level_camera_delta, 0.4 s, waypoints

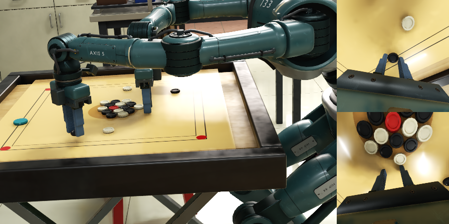R -94 513 1492, 0 100 0, 2 0 100, 37. L -267 495 1299, 0 100 0, 67 0 -74, 30. Base. Camera 527, -2 34 94, 100 7 0

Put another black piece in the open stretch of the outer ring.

R491493500500500500500 L504500556500507500499 B500500500
